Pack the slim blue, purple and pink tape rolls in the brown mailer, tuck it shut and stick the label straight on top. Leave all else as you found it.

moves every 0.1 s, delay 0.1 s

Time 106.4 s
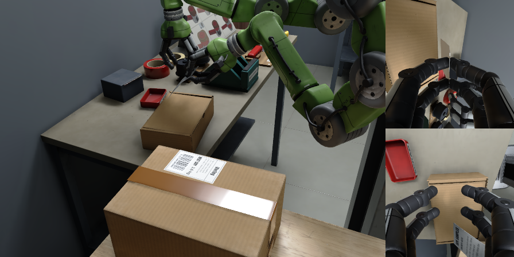C534 R485618528507600498595493468033t519475646i518525647m482525647r482476646e555573517 L494611493422557526446418518000t518503645i518494645m482495646r482504646e575609415

R501500499t500501500i500498500m500498500r500501500 L499502500
R500502497500500499500t500506499i500491498m500491498r500509498 L496507501
R497506495499500498500t500503500i500497500m500497500r500503500 L491513503
R494509494499500497500t500508498i500488496m500488496r500512497 L485520506500499500500
R493511493499499497500t500499501i500501501m500501501r500498501 L485526507
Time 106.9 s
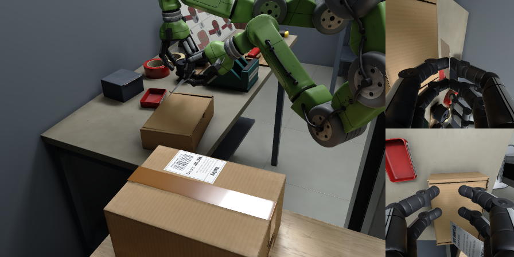C534 R484620527508600497594491468024t519479646i518519646m482519646r482481645e553573517 L492614494422557526446418518000t518503645i518494645m482495646r482504646e574610416

R493512492498499497500t500503499i500495499m500495499r500504499 L489527504
R494511492498500497500t500510497i500487496m500487496r500513496 L497525501
R496508494499500498500t500500501i500501501m500501501r500499501 L504521498
R498505495t500506498i500491497m500491497r500509497 L509518496
R500502497500500500500t500495502i500508503m500508503r500492503 L511517495
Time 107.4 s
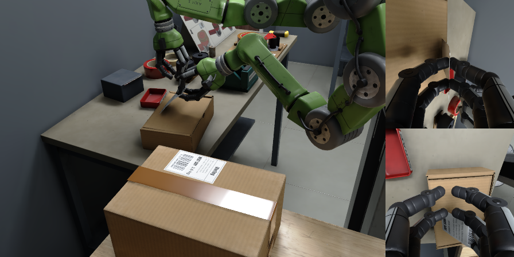C534 R480626524514599495594485469007t519487644i518509643m482509643r482490643e547574516 L487628496422557525445418518000t518503645i518494645m482495646r482504646e574612416

Ri500506502m500506502 L510516496
L508517497
Rt500498501 L506515498
L505512498i500541467r500456462
L503507499
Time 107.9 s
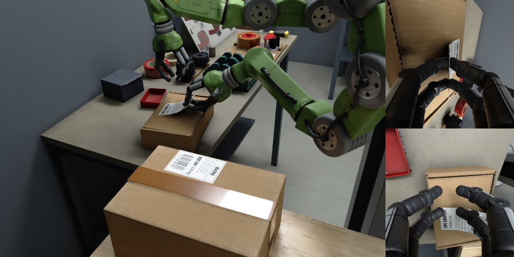C534 R480626523515599495594485469019t519482646i518517646m482517646r482483646e547574516 L491637494422557525445418518000t518503645i518494645m482495646r482504646e577613412

hold
hold
hold
L501500500
Rt500501500
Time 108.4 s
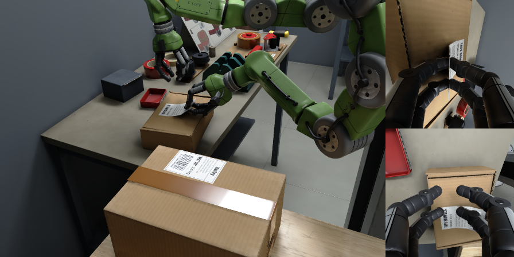C534 R480626523515599495594485469020t519482647i518517646m482517646r482482646e547574516 L492639494422557525445418518000t518503645i518494645m482495646r482504646e577613411

R498501492500500499500
R495504482t500501500i500499500m500499500r500501500 L501499499
R491507470499500498500t500503499i500495499m500495499r500505499
R488510462499500497500t500501500i500499500m500499500r500500501
R488514460499500498500t500503499i500496499m500496499r500504499
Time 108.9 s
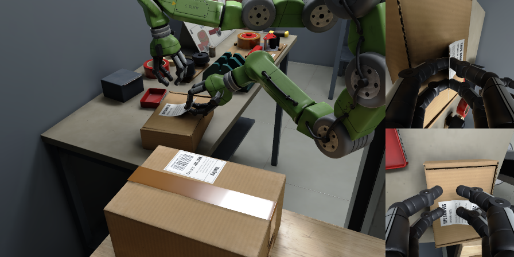C534 R477629514517598494593482469016t519484646i518515646m482515646r482485646e542574512 L492639494422557525445418518000t518503645i518494645m482495646r482504646e577613411

R491518463499500499500t500510496i500486494m500486494r500514494
R497522473t500499500i500500501m500501500r500501500
R501525484499500500500t500505498i500492497m500492497r500508497
R503523494t500495502i500507503m500507503r500493503
R502516498t500501500i500497499m500498500r500502500
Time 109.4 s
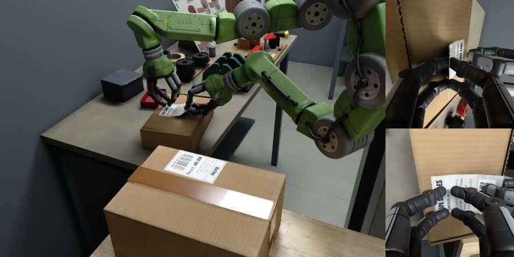C534 R475639500520598494593479470006t519488645i518510645m482510644r482490644e539579507 L492639494422557525445418518000t518503645i518494645m482495646r482504646e577613411

R501510500t500497503i500506503m500506503r500494503
R502510500t500496503 Lt500474483i500536474m500540470r500460469
Rt500494504r500493503 Lt500489494i500517491m500519490r500481489
R504509499t500491504r500492503 Lt500501500i500500501m500501500r500500501
Rt499490505i500501500r500490503 Lt500501500i500499500m500499500r500501500
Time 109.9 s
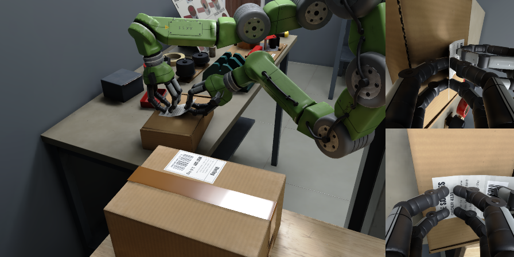C534 R474642500519598494593480469005t519492644i518513647m482514646r482492644e539581507 L492639494422557525446418518000t518504646i518494645m482494646r482504646e577613411

Rt499489505r500489504 Lt500501500i500499500m500498500r500501500
Rt499487506r500488504 Lt500501499i500498499m500498499r500501499
R504509499t499486506r500488504 Lt500504499i500496499m500496499r500504499
Rt499485506r500487505 Lt500512500i500488500m500489499r500512500
Rt499484506r500487505 Lt500512501i500488501m500487500
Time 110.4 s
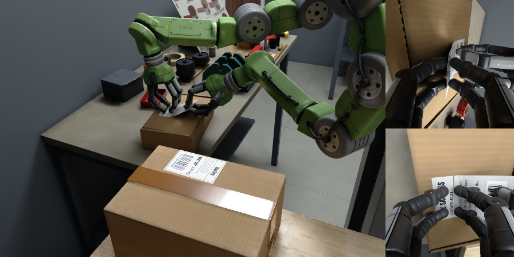C534 R474642500519598494593480469007t519491644i518514647m482514647r482490645e539581507 L492639494422557525445418518001t518507645i518490645m482491647r482507646e577613411

Rt499483506r500486505 Li500492501m500488499r500509501
Rt499482506 Li500498501m500492499
Rt499482506r500485505 Lr500502500
Rt499481506
Rt499480506r500484505 L503500499
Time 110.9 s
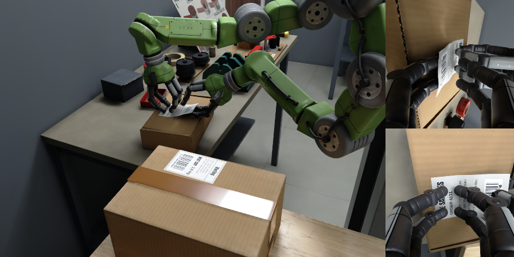C534 R474642500519598494593480469008t519490645i518514647m482514647r482489645e539581507 L492638494422557525446418518023t518519646i518480647m482479646r482518647e577614411

Rt499479506r500484505 L503500499m500497500
Rt499478506r500483505 L504500499
L504500499m500498500
Rt499478506r500482505 L504499499
Rt499478506 L504499498m500499500
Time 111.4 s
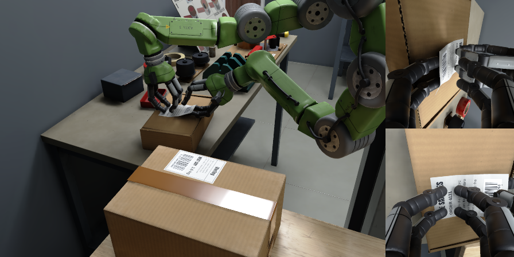C534 R474642500519598494593480469009t519489645i518514647m482514647r482488646e539581507 L492638494422557525446418518023t518519646i518481647m482478646r482519646e577613411

Rt499477506r500482505 L504499498
Rr500481505 L505499499m500501499
L505499499m500501499
Rr500482505 L504499498m500501500
Rt499480505 L501499499m500501500
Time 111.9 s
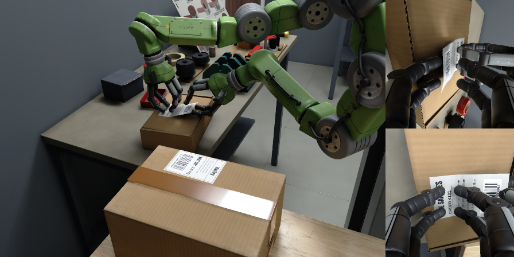C534 R474642499518598494593480469012t518486646i518514647m482514647r482485646e539581507 L494637493422557525446418518023t518519646i518481647m482479646r482519646e577613410

L500500500m500502500
Rt499482504 L499500500
Rt499483504r500485504 L500500500m500501500
L500500499
Rt499484504 L500500499
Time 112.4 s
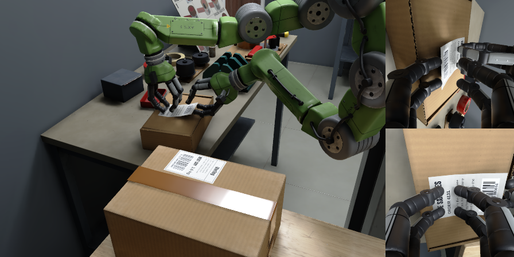C534 R475641499518598494593481469014t518485646i518514647m482514647r482484647e539581507 L496637493422557525446418518023t518519646i518481647m482481646r482519646e578613409

Rr500486505
Rt499485505
hold
Rt500486504
Rt500486504
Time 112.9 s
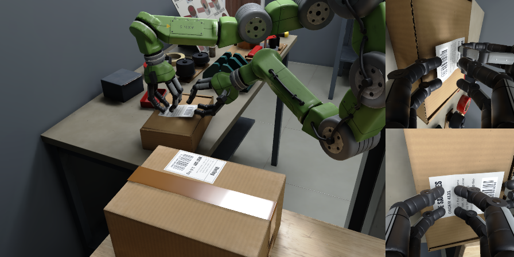C534 R474641499518598494593481469013t518485646i518514647m482514647r482485647e539581507 L496637493422557525446418518023t518519646i518481647m482481646r482519646e578613409

Rt500487504
Rr500486504
L497501501
Rt500488504 L496501501
hold
hold
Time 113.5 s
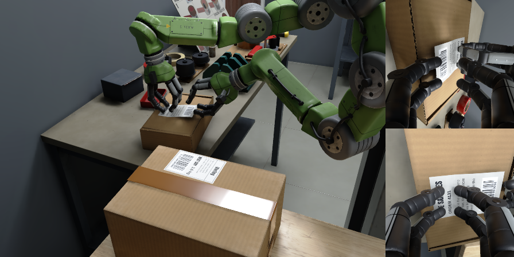C534 R474642499518598494593481469013t518486646i518514647m482514647r482485647e539581507 L496637493422557525446418518023t518519646i518481647m482481646r482519646e578613409

Rt500488504
R503513500500499499500 L500501500t500501500i500499500m500499500r500502500
R504513500501499503500t500489504 L505498498
R505513499503500508500 L511494496t500502500i500498500m500498500r500503500
R506513499504500511500r500485504 L517490493t500504500i500496500m500496500r500504500
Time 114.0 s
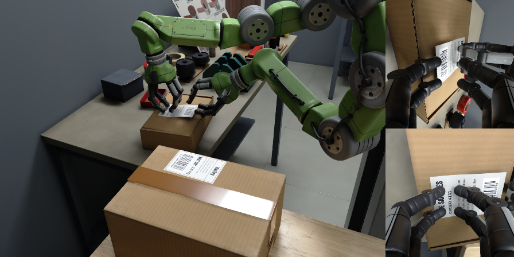C534 R474642499513599495594486469012t518487646i518514647m482514647r482486647e541583507 L497636492422557525446418518024t518520646i518480647m482480646r482520647e578613408

R506512499505500511500 L521489492t500502500i500498500m500498500r500502500
R506512499505499511500t501489503 L522489492t500505500i500494500m500494500r500505500
R505511500504499511500 L520490492t500502500i500497500m500498500r500502500
R503510501502500507500t501492502r500488503 L519491493t500507500i500493500m500493500r500507500
R501509501t500497501r500491502 L519491493t500502500i500498500m500498500r500502500
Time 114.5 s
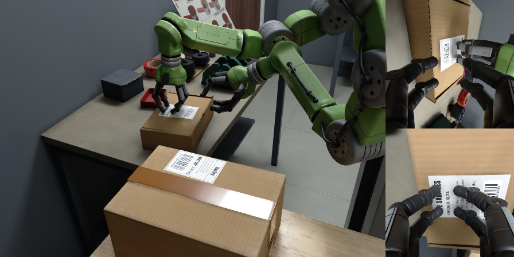C534 R476642499490599503595511469019t519478649i518513646m482513646r482480648e556594505 L509630488422557526446418518035t518525646i518475647m482475646r482525647e579611401

R500503502500500498500t500503499m500501501r500499500 L519489493t500507500i500493500m500493500r500507500
R500496502499500496500t499512496i500495499m500495498r500512496 L518489493t500502500i500498500m500498500r500502500
R505491499499500495500t499517493i500489495m500488495r500521492 L519489493t500507500i500493500m500493500r500507500
R512488496498500494500t500517493i500485493m500485493r500523490 L521488493t500502500i500498500m500498500r500502500
R522492493497500493500t500499501i500505502m500506502r500499501 L520489494t500506500i500493500m500493500r500507500
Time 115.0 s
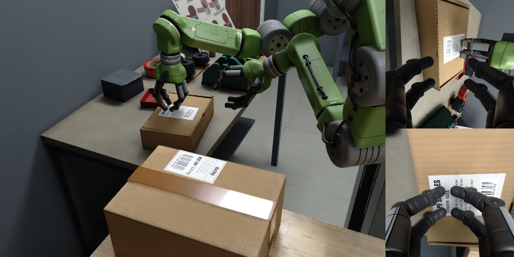C534 R477640499494600502595506469000t518490644i518506643m482506643r482491644e556593505 L519624485422557526445418518049t518533647i518468647m482468647r482532647e578609396

R526496491497500492500m500509504 L516492495
R524503491497500492500i500509504 L509496498
R517509494498500494500
R509513497
R504516499
